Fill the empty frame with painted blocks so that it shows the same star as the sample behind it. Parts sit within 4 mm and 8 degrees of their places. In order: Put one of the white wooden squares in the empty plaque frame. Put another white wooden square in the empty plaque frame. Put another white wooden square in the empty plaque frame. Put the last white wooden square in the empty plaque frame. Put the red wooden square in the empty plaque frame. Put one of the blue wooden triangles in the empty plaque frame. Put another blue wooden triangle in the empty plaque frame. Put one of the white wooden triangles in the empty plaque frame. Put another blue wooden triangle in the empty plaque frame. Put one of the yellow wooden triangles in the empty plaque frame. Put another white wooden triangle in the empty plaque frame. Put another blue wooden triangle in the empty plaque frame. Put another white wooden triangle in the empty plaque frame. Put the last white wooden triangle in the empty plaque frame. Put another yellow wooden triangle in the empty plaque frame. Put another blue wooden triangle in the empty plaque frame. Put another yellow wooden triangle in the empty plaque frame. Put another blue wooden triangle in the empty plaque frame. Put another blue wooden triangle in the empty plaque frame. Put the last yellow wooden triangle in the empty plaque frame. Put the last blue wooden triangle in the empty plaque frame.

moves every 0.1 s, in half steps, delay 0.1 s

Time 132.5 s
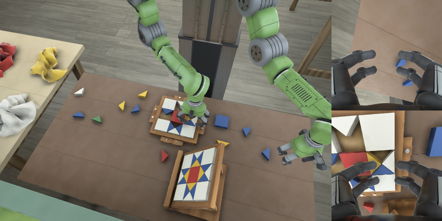C557 R518717377500600500595500469036t518473632i518525630m482525631r482475631e478650443 L611707329500600500401500487039t518527631i518472631m482472630r482528631e580638400

R392482477501514502500t500500499e507488517
R390488478501514502500e513490511
R390496481500516503500e514494505 L498500501
R389502484500516503500e516500498
R387504488500514503500e515500489
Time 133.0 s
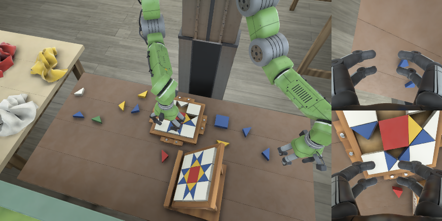C557 R490713370501600500590499456040t518472631i518528630m482528631r482472631e480648447 L611708330500600500401500488039t518527631i518472631m482472630r482528631e580638400

R386504493500514503500e511502485
R387504498500514503500e508502480
R386500503500516503500e504498475
R387496511500516503500 Le500506500
R389490517500514503500
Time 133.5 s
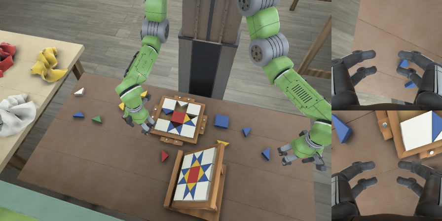C557 R463714368501600500584499446040t518472631i518528630m482528631r482472631e483648442 L611708329500600500401500488039t518527631i518472631m482472630r482528631e580638400

R391486520501514504500
R390480523502516503500
R390480526501516502500
R391478527501516502500
R395478529501514502500
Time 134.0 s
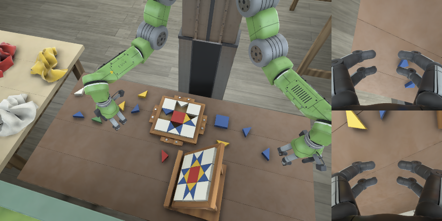C557 R432710374501600499575499434040t518472631i518528630m482528631r482472631e479647434 L611708329500600500401500488039t518527631i518472631m482472630r482528631e580639400

R404482528501514502500
R418490523501512502500
R443500517501508502500
R467508509500504503500
R486506505500502503500
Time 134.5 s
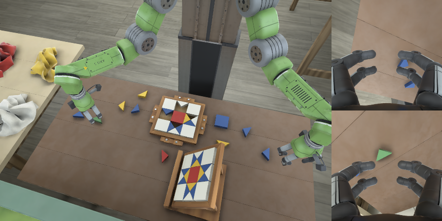C557 R409707380501600500567499426040t518472631i518528630m482528631r482472631e469646428 L611708329500600500401500488039t518527631i518472631m482472630r482528631e580639400

hold
hold
hold
hold
hold
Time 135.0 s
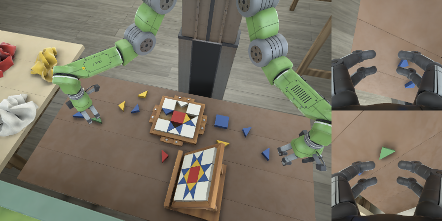C557 R407708380500600500566500425040t518472631i518528630m482528631r482472631e468646427 L611708329500600500401500488039t518527631i518472631m482472630r482528631e580639400

hold
hold
L501498502
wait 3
B497498500
B489493501
B477486501
L497494510 B465478502
